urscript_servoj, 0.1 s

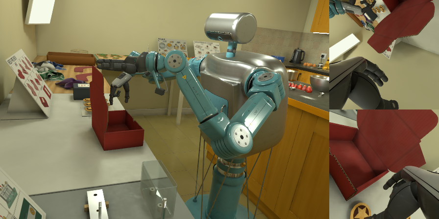R joints 70 49 -44 115 58 -83 28, 556 -209 101, 0 0 -100, 92 39 0, 46, tips 16 5 125, 15 88 126, 6 43 74. L joints 71 31 -28 110 45 -55 -80, 680 153 330, 100 6 0, -6 99 14, 45, tips 15 -17 124, 21 -77 125, 4 -77 125. Torso joints 189. Base. Camera 784 923 458, -36 -88 -31, -93 35 10
servoj([1.2133, 0.8504, -0.7655, 2.0092, 1.0130, -1.4481, 0.4940]) # right
rq_move(133) # right
set_thumb([0.016, 0.005, 0.125]) # right
set_index([0.015, 0.088, 0.126]) # right
set_middle([0.006, 0.043, 0.074]) # right
servoj([1.2368, 0.5392, -0.4800, 1.9128, 0.7833, -0.9657, -1.3971]) # left
rq_move(135) # left
set_thumb([0.015, -0.017, 0.124]) # left
set_index([0.021, -0.077, 0.125]) # left
set_middle([0.004, -0.077, 0.125]) # left
set_torso([0.189])
set_base([0.000, 0.000, 0.0000])

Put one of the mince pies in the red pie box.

servoj([1.1326, 0.8834, -0.7786, 2.0820, 0.9011, -1.4433, 0.6401]) # right
rq_move(134) # right
set_thumb([0.015, 0.005, 0.125]) # right
servoj([1.2368, 0.5390, -0.4800, 1.9128, 0.7819, -0.9664, -1.3962]) # left
rq_move(134) # left
set_thumb([0.015, -0.016, 0.124]) # left
set_base([0.000, 0.000, 0.0005])
